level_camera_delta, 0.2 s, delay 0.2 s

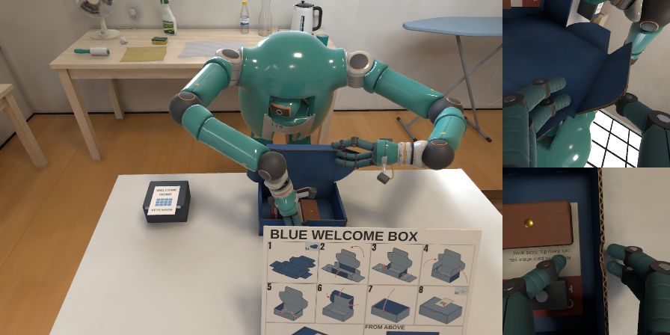R 142 701 576, 37 93 -3, 0 -3 -100, 48, tips 0 -33 145, 12 32 146, -12 32 147. L 248 511 681, -91 23 34, -35 -87 -35, 47, tips 0 35 146, 12 -32 147, -12 -26 146. Base. Camera 734, 1 64 77, 100 -1 0

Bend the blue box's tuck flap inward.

R499512500498500501501t500500501i500500500m500500500 L501500502492501502501t500497499i500500500m500491501 B500500500
